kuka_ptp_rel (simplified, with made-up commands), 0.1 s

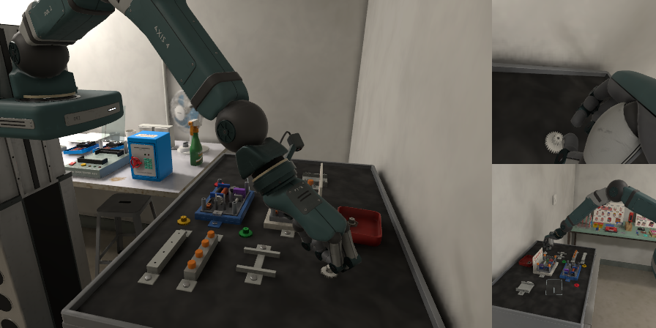R joints 22 61 75 3 26, 743 -252 24, 22 20 -96, 73 -68 3, 4, tips 17 33 106, 18 61 108, 6 43 74. Torso joints 788. Base. Camera 711 -655 315, -21 92 -33, 97 23 1

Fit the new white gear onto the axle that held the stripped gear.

PTP_REL {A1 -0.07, A2 0.08, A3 -0.07, A4 0.00, A5 0.05}
GRIP(3.1)
